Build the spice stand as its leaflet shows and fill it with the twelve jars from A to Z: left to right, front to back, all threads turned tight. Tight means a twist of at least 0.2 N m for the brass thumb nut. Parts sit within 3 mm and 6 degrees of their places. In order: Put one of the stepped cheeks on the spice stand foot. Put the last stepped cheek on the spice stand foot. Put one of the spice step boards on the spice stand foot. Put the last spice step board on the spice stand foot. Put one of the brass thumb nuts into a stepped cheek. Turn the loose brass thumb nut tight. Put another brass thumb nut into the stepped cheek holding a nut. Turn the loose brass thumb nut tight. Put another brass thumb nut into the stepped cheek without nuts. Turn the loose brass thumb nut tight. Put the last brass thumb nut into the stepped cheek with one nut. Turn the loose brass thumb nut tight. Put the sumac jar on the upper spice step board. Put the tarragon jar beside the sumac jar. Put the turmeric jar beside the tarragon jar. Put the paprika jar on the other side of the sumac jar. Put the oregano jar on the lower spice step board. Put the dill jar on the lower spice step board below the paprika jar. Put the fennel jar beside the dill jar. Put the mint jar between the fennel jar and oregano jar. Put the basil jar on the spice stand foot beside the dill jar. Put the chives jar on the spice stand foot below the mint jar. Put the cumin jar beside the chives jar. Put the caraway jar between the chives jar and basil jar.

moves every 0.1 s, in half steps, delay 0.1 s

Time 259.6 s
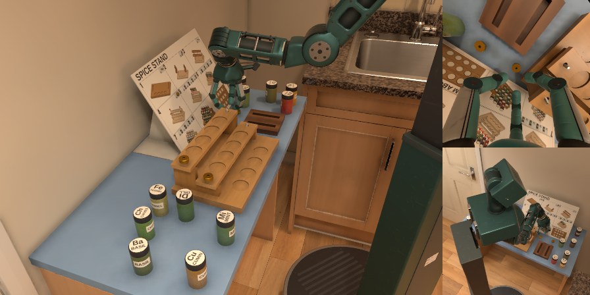C535 R500646520500600500478500403034t500475652i522513653m478513652e560586485

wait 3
R502512501
R502526501500498500500
R500548500
R500564500
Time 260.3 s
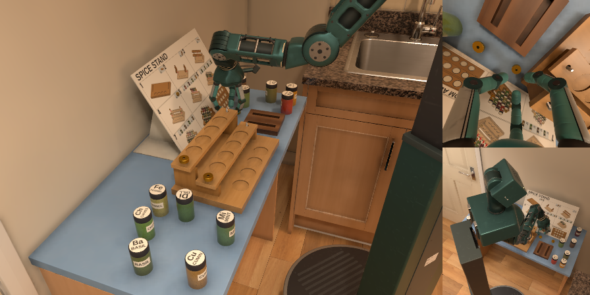C535 R500651520500600500478500402034t500475652i522513653m478513652e559586485

R501570498
R500562500
R500544500
R500528500
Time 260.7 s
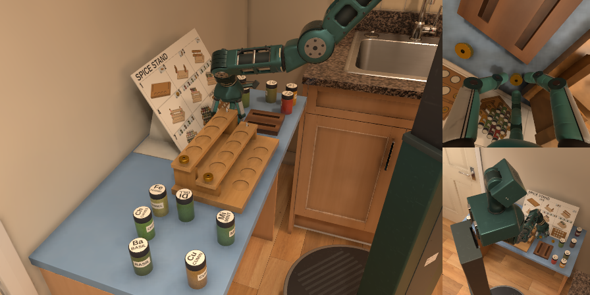C535 R500664520500600500478500402034t500475652i522513653m478513652e556583486

R500514500
hold
hold
hold
hold
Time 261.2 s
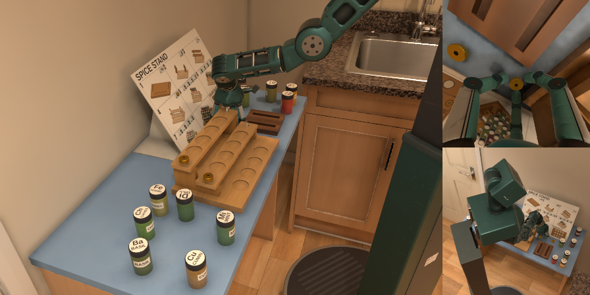C535 R500666520500600500478500402034t500475652i522512652m478513652e555583487

Rt500505500i496497500m504498500
R500500500
Rt500505500m504498500
Rt500505500i495497500m504498500
Rt500505500m504498500
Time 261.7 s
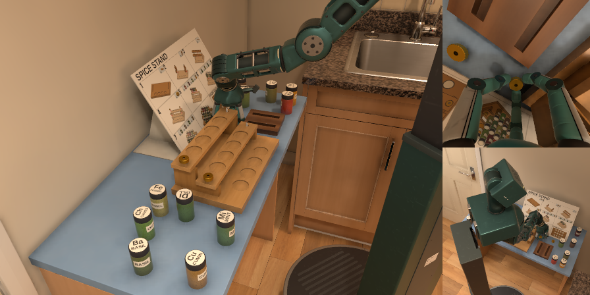C535 R500666520500600500478500402024t500480653i517510653m482511652e555583487

R500498500t500501500i495497500m500500501
R500490500t500503498i496498498m503498498
R500474500t500506497i492496496m508495496
R499446502t500509496i491495494m511494494
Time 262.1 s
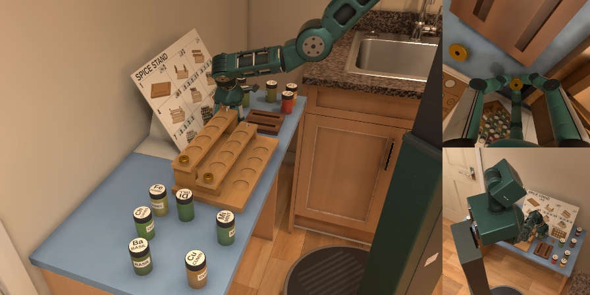C535 R500663520500600500478500402021t500481653i516509653m483510652e556584486

R500422500t500506497i493496496m508495496
R501408498500498500500t500507497i492496496
R500406496500494500500i491495496m509495496
R500416487500484500500t500508496i490494494m510494495
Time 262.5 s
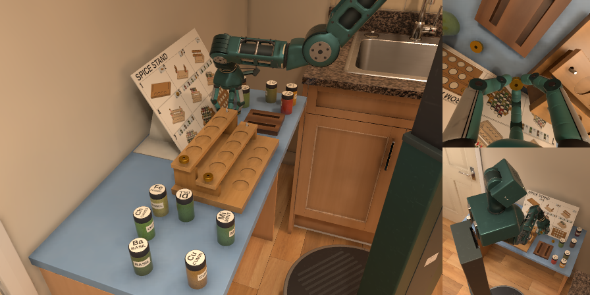C535 R500646519500600500480500402020t500482652i516509652m483510652e561586485

R497430479501472498500
R496450474499464497500
R495464472499460497500i490494495
R496474470500460500500
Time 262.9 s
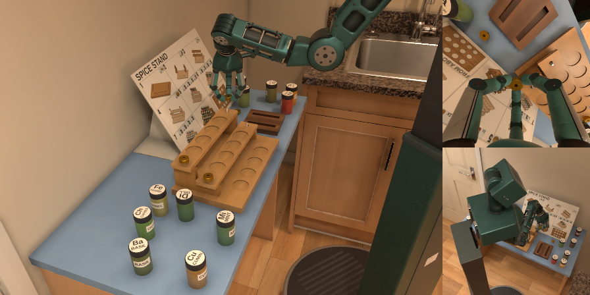C535 R500635515501600500503500400020t500482652i515509652m483510652e563588482

R496476470500460500500
R498478471500460500500
R497478472500462500500
R497486477500468500500
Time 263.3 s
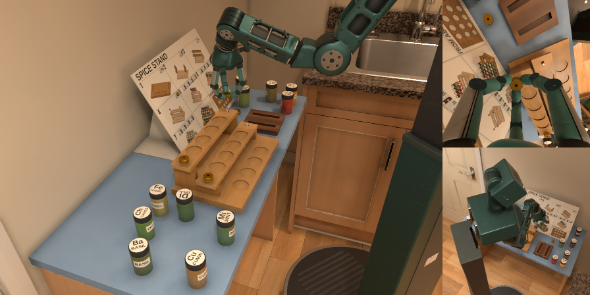C535 R499630508500600501531501405020t500482652i515509652m483510652e567590480

R498492481497474501500
R497500488497482501500
R499506493500490500500
R500506496500496500500
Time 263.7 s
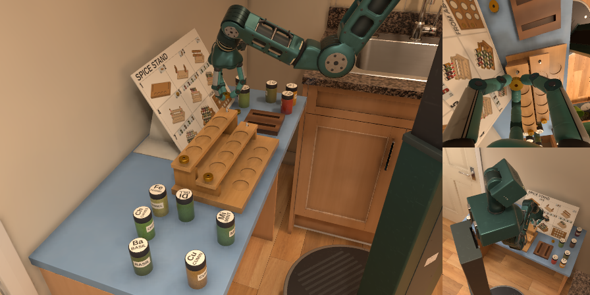C535 R498629506500600500544500410020t500482652i515509652m483510652e568591479

hold
R500500500
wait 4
R502512501
R504526502
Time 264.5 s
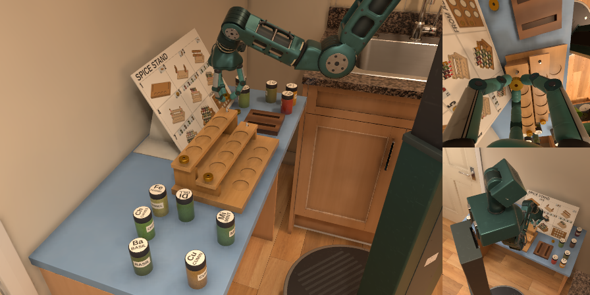C535 R498630505500600500544500410020t500482652i515509652m483510652e569591479

R504534502
R501530503
R502524501
R500518500
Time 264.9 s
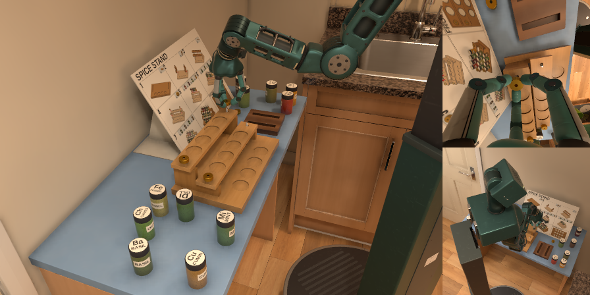C535 R499636506500600500544500410020t500482652i515509652m483510652e570592479

R500514500
R500512500500502500500
R500512500500514500500
R500512500501530498500
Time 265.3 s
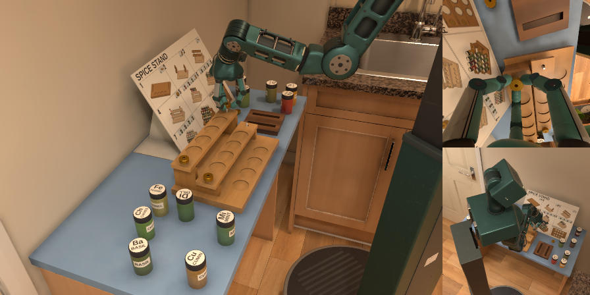C535 R499638506499600500543500410020t500482652i516509652m484509651e570592479

R500512500501538498500
R501510498500540500500
R501508498498540499500
R501508498499540497500
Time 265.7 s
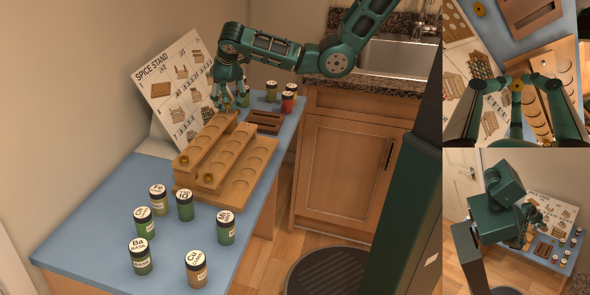C535 R499638506499600501518501402020t500483651i516509652m484509651e566590479

R500508500499540497500
R500508500501540498500
R498508499501540498500
R498508499501538498500
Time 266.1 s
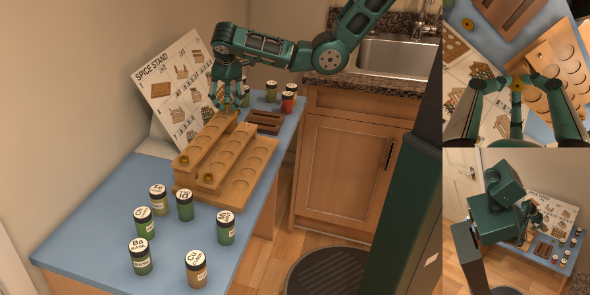C535 R499638506500600500491500400020t500483651i517510652m484509651e561588479

R498506499500524500500
hold
hold
hold
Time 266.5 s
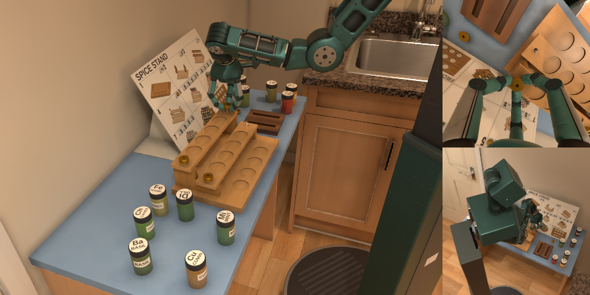C535 R499638506500600501477501403020t500483651i517510652m484509651e560587479

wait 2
R498504499
hold
R497504497498500499500
R499504497t500506498i488493494m510496496
